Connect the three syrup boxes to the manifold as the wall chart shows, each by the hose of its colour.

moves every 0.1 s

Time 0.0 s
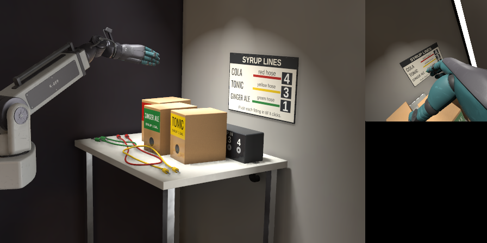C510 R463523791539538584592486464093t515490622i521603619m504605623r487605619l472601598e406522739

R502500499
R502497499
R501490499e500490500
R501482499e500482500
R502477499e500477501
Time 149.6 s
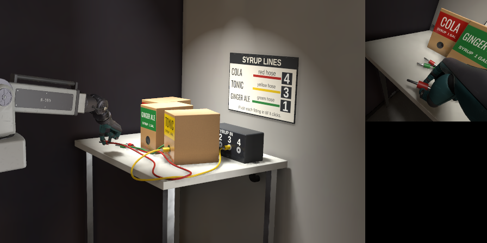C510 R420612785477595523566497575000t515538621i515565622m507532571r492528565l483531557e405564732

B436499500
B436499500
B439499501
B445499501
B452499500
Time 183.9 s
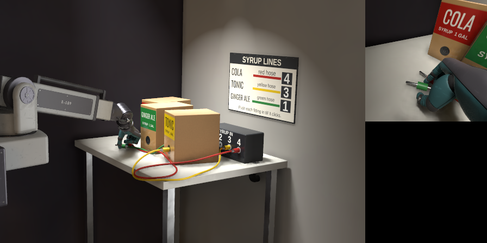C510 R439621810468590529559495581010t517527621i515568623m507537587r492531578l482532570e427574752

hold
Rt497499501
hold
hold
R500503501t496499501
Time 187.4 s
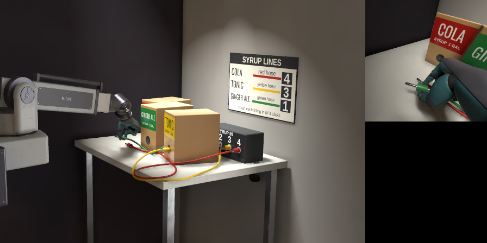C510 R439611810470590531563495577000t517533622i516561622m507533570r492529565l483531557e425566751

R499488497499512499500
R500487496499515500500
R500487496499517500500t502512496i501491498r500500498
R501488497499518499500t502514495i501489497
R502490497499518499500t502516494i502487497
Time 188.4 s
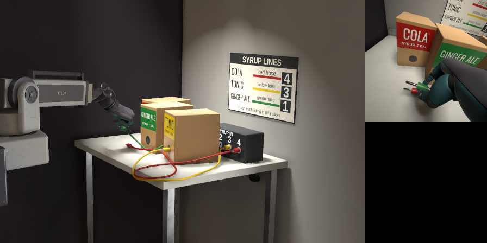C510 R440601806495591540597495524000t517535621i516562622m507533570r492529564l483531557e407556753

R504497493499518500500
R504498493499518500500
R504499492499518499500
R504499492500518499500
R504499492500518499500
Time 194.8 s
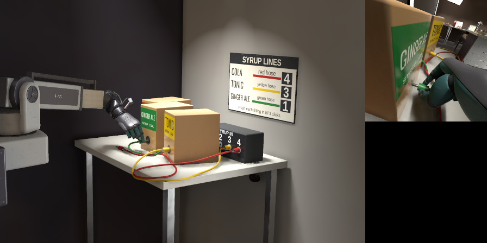C510 R460611794543589514549490413000t516535621i516561622m507533570r492529564l483531556e413567786

Rt507525488
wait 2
R502502498t503513495i502487496r500500499
R499502497500499500500t499500500i500501500r500500499
R495502496500497500500t499500500r499500500
R492501495500496500500i500501500r499500500
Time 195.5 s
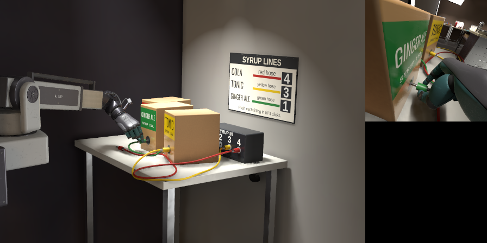C510 R459611793543589515551490414000t517532622i516562622m507533570r492528564l483531556e411568784

R492500495499496500500t499501499i500501500r500500499
R494499497499497501500t500500499r500500499
R497499498500498501500
R500500499t500497500i500502500m500500504r500500503l500499503
R501500500500500500500t499496501i499503501m500501505r500499505l500500508
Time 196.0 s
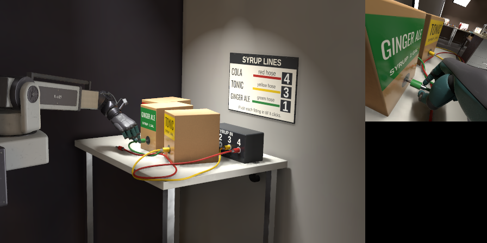C510 R455611791542589516555490417001t516532621i516564622m507533571r492528565l483530557e408568781

Rm500502511r499502509l500500507
Rt499501501i499504501m499503514r499503511l499502511
Rt500505500i500499500
Rt500506500i501496500l500502506
Rt500506500i501494499
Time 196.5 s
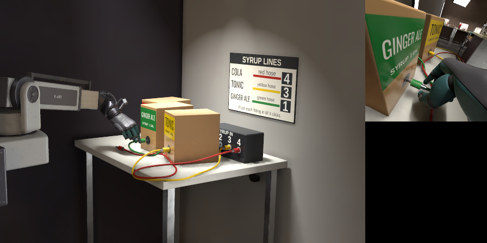C510 R455611791542589516555489417002t515533622i515565623m506536587r491531578l482532570e408568781

Ri501495499
Rt500504500i500498500
Rt500504500i499502501
Rt500502500
Rt500499500i500499500
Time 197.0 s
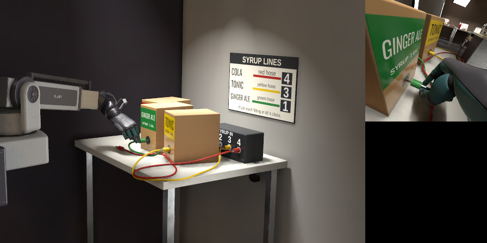C510 R455611791542589516555489417000t515538623i516563622m506536587r491531579l482532570e408567781

Ri501495499
hold
hold
Rt501509497i501495499m501500499r500500498l500500499
Rt502516494i502488497m501498496r500499496l501499497
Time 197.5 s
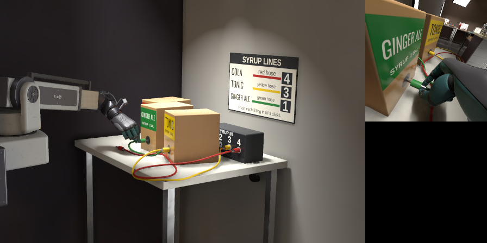C510 R455611791542589516555489417000t515538622i516560622m506536587r491531578l482532570e408568781

Rt502516493i502487496l502499496
R503500501500501500500t502517493i502485495m500498496r500499496l502499496
R504500503500502500500i502485495m500498496r500499496l502499496
R506499504501502500500t502518493i503483495m500498496r500499496l501499496
R508500506501502499500t503520492i503481494m500498496r500499496l501499496
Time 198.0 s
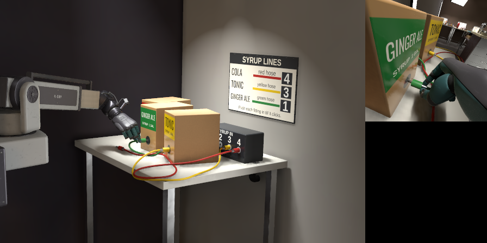C510 R456611792542589515552490415000t514540622i516560622m506535584r492530572l484530563e409567783

R508500506t504521491i504479493m500498496r500499496l501500497
R508500506m500498496r500499496l500500497
R508500506500500500500t504521490i502479492r500499496
Rt501524489i496480492m501499496r500499496l500500498
Rm501499496r500500496
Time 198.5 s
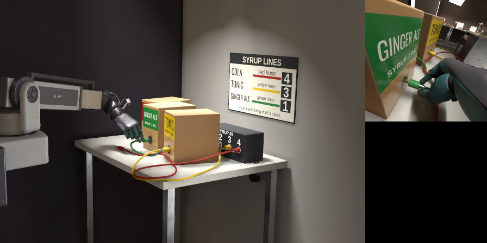C510 R458611793543589514550489414000t518538623i526557622m506533580r492528568l483530558e411568785

Rm500499496l500501499
Rm500499496
R503499504t499517492i493487495m500500501r500500501l500500502
R502499503t497502497i491498499m500502507r500500505l500501508
Rt497492499i493507501m500503509r499502507l499501512
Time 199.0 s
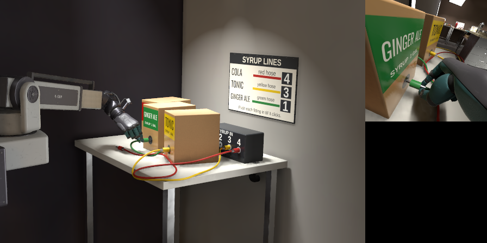C510 R458611794543589514551489414000t515537622i518559622m507533580r492528570l483531562e411568785

R500499500500498500500t499490499i497509501m500502505r499502506
R500499501t500490500i497509501m499502505r500501503
R502499502500498501500t500496500i498504500r500501503
Ri499500500r500501503l501501502
Rm500501501l500501502
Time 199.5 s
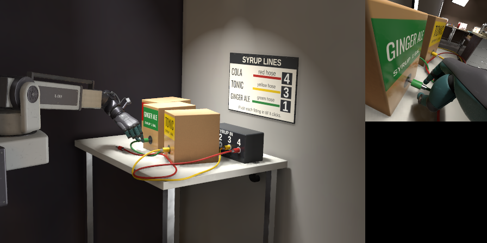C510 R458611795542589516553490416009t515528621i515567623m506536586r492531577l482532569e411567785

hold
hold
Rt500501500
hold
hold
R502500499
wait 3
Rt500502501i501496500
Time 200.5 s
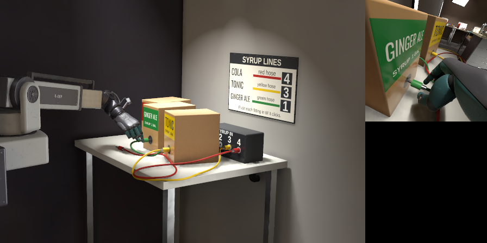C510 R458611794542589516553490416008t515529621i515567623m506536587r492531578l481532570e411567785

Rt500504500i501495499
Rt500504500i501495499
Rt500505500i500498500
Ri500502500
Rt500504500
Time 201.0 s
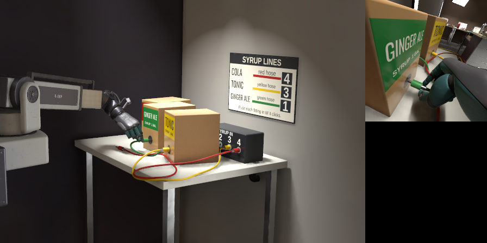C510 R458611794542589516553490416000t515534622i516562622m506536587r492531578l481532570e411567785

Rt500504500i500499500
Rt499504500i500496499
Rt499504500i500495499
Rt500500499i500501500
Rt501507497i501494499m500499499r500500499l501500499
Rt502515493i502486496m500498496r500499496l502499496
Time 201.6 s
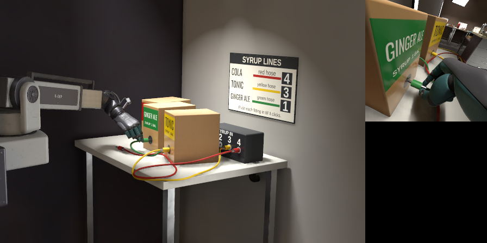C510 R458611794542589516553490416000t515538622i516561622m506536587r492531578l482532570e411567785

Rt502520491i503480493
Ri503480493m501498496r500499496l502499496
R502500500500501500500t502516493i503484495m501498496r500499496l502500496
R502500502t501510496i501491497m500498496r500499496l501500496
R503500503500502500500t501508497i501493498m500498496r500499496l501499496
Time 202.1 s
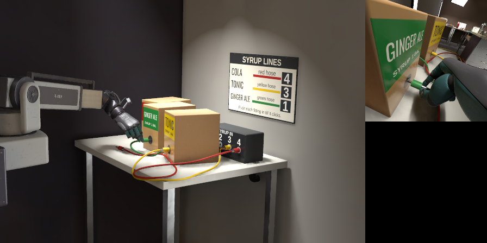C510 R458611795542589515552489415000t515539621i516560622m507534582r492530572l484531563e411567786

R506500505500502499500t501510496i501490497m500499496r500499496l500499496
R507500505500502499500t502512496i502487497m500499496r500499496
R507500505501501500500t503514495i503485496m500499496r500499496l500500498
R507500505t503515494i503482495m500499496r500500496l500501498
Rt504517492i503480493m501499496r500500496
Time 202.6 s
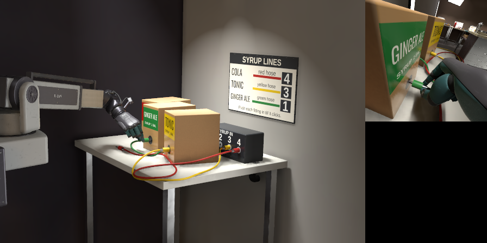C510 R459610795543589514549489414000t513541621i516561622m506534579r492528567l483530558e412567788

Rt504519492i504478493m501499496
R506501504m501499496r500500497
Rm500499496
Rt503519491i502478492m500499496
R505499504t503521491i501478492m500499496
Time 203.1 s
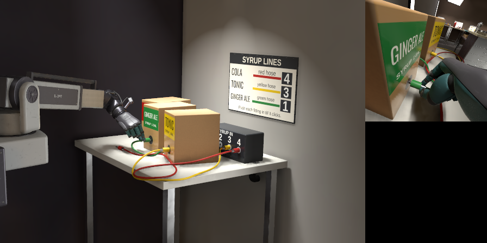C510 R460611796543589514549490413000t516540622i521559622m507533573r492528564l483531557e413567788

R503499503
hold
R500501501
R501503501500500500500
R502503500
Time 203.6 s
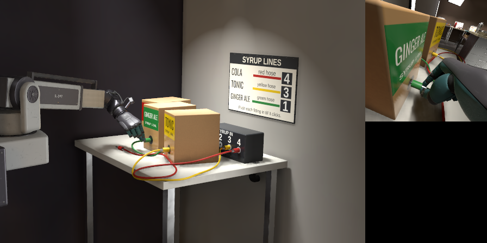C510 R461610796544589514549489414000t514541622i516559622m507532571r492528564l483531557e413568789

R502502499
R502501499
R502499500
hold
R501501501t503519492i503482494m500500498
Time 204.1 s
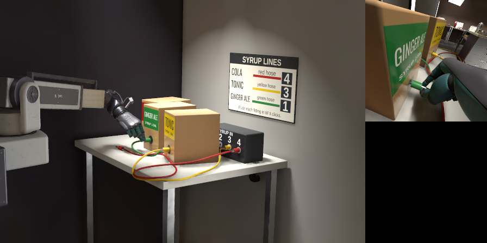C510 R461610796543589514549489414000t514540622i517559622m507532571r492528564l483531557e413567788

Rt503513495i502488496l501500500
Rt502512496i501489497
Rt502514495i501486496
Rt503516493i502483495
Rt503518492i503482494
R503501501t504521490i504479493
R505501503t504522489i504478492
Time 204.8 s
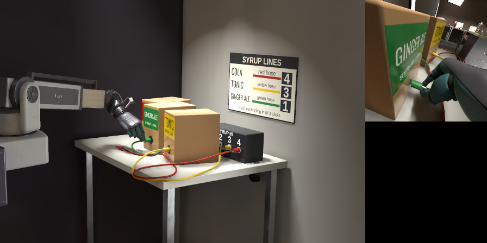C510 R461610796543589514549489414000t514541622i517559622m507533570r492528564l483531556e413567789

R507501504
R509501505
hold
R504502501500499500500
R501502499500498500500
